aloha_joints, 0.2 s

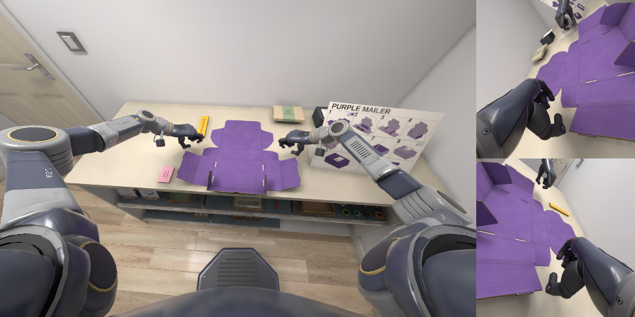R joints 54 63 -85 64 105 -55 -63, 577 -232 69, 8 14 -99, 52 84 17, 18, tips 17 24 106, 17 70 108, 6 43 74, -10 40 66, -21 39 60. L joints 38 83 -120 48 -20 50 89, 612 211 69, 6 -15 -99, -39 91 -17, 17, tips 17 -24 106, 17 -70 107, 6 -44 74, -10 -40 66, -21 -39 60. Torso joints 602. Base. Head 0 54. Camera 108 0 653, 59 0 -81, 0 -100 0
[0.664, 1.452, -2.098, 0.840, -0.341, 0.866, 1.558, 0.18, 0.017, -0.024, 0.106, 0.017, -0.070, 0.107, 0.006, -0.044, 0.074, -0.010, -0.040, 0.066, -0.021, -0.039, 0.060, 0.944, 1.105, -1.488, 1.123, 1.829, -0.958, -1.099, 0.19, 0.017, 0.024, 0.106, 0.017, 0.070, 0.108, 0.006, 0.043, 0.074, -0.010, 0.040, 0.066, -0.021, 0.039, 0.060, 0.602, 0.000, 0.000, 0.000, 0.000, 0.941]

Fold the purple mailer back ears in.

[0.566, 1.409, -2.110, 0.750, -0.337, 0.805, 1.614, 0.18, 0.018, -0.024, 0.106, 0.017, -0.070, 0.108, 0.006, -0.044, 0.075, -0.010, -0.040, 0.067, -0.021, -0.039, 0.060, 0.842, 1.097, -1.499, 1.039, 1.801, -0.871, -1.039, 0.18, 0.017, 0.024, 0.106, 0.017, 0.070, 0.108, 0.006, 0.043, 0.074, -0.010, 0.040, 0.065, -0.021, 0.039, 0.060, 0.601, 0.000, 0.000, 0.000, 0.001, 0.939]
